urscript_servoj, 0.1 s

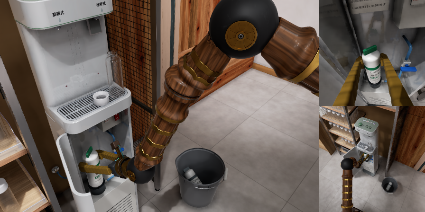R joints -28 61 99 26 -44 -11, 1062 449 587, 87 12 -47, 15 -99 2, 63. Camera 336 759 1403, 58 -56 -59, -70 -72 0
servoj([-0.4926, 1.0574, 1.7365, 0.4561, -0.7622, -0.1902])
rq_move(140)

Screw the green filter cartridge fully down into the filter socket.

servoj([-0.4906, 1.0594, 1.7351, 0.4417, -0.7569, -0.1639])
rq_move(109)
